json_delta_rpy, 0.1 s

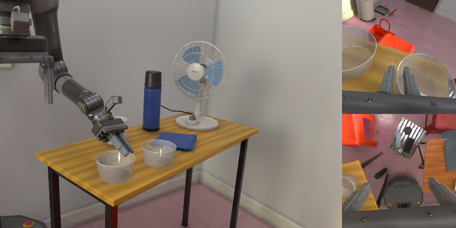R 600 3 290, 0 0 -100, 0 -100 0, 110. L 476 343 63, 80 17 -57, 30 -95 13, 17. Camera 1199 -149 436, -71 65 -27, 66 75 6

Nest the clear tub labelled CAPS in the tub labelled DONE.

{"left": {"position": {"x": 0.2, "y": -0.6, "z": -0.3}, "grip": 0.12}}
